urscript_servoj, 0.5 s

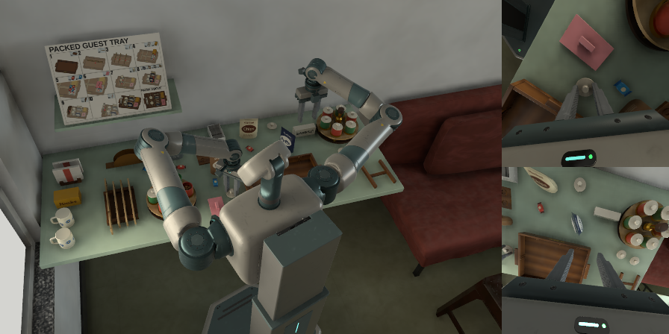R joints 90 78 -71 108 -85 107 -138, 490 -518 243, 1 0 -100, -20 -98 0, 58. L joints 97 -2 -115 104 91 -64 -136, 456 -114 23, 0 0 -100, 86 50 0, 34. Torso joints 654. Base. Camera -576 509 1558, 54 -38 -75, -54 -84 4
servoj([1.5655, 1.3536, -1.2421, 1.8808, -1.4829, 1.8716, -2.4042]) # right
rq_move(139) # right
servoj([1.6995, -0.0431, -2.0024, 1.8090, 1.5961, -1.1123, -2.3666]) # left
rq_move(188) # left
set_torso([0.654])
set_base([0.000, 0.000, 0.0000])

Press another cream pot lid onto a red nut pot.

servoj([1.5668, 1.3534, -1.2414, 1.8803, -1.4820, 1.8731, -2.4041]) # right
servoj([1.7077, -0.0466, -2.0116, 1.8071, 1.6035, -1.1026, -2.3693]) # left
rq_move(240) # left
set_base([0.000, 0.000, 0.0003])
